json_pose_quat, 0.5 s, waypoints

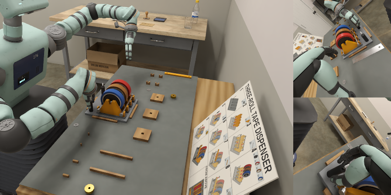R 413 -4 64, -2 4 -100, -26 96 5, 31, tips 12 18 104, 20 61 105, 5 61 105. L 478 315 175, 0 0 -100, -31 95 0, 81, tips 12 26 93, 18 -105 94, 3 -106 95. Base. Camera 820 -727 621, -18 82 -54, 97 25 5
{"right": {"position": [0.413, -0.004, 0.064], "rotation": [0.006, 0.133, -0.991, -0.022], "gripper": 0.031, "thumb": [0.012, 0.018, 0.104], "index": [0.020, 0.061, 0.105], "middle": [0.005, 0.061, 0.105]}, "left": {"position": [0.478, 0.315, 0.175], "rotation": [0.001, 0.157, -0.988, 0.001], "gripper": 0.081, "thumb": [0.012, 0.026, 0.093], "index": [0.018, -0.105, 0.094], "middle": [0.003, -0.106, 0.095]}, "base": [0.000, 0.000, 0.000]}

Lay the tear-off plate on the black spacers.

{"right": {"position": [0.413, -0.004, 0.086], "thumb": [0.012, 0.017, 0.104], "index": [0.020, 0.062, 0.105]}, "left": {"gripper": 0.080, "thumb": [0.013, 0.026, 0.093], "index": [0.018, -0.106, 0.093]}}
